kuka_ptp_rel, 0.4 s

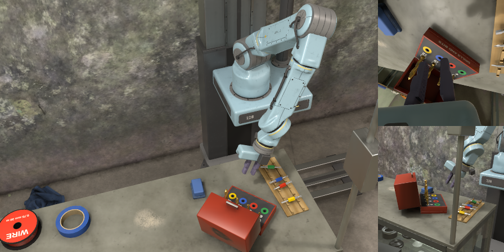R joints -17 44 -34 131 14 -1 -15, 455 -142 101, 12 -41 -90, 11 91 -40, 21. Torso joints 492. Camera 1367 -521 1250, -71 14 -69, 25 96 -7

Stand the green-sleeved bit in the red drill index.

PTP_REL {A1 -16.25, A2 8.52, A3 -4.24, A4 -2.73, A5 -20.88, A6 21.11, A7 -17.68}
GRIP(20.6)
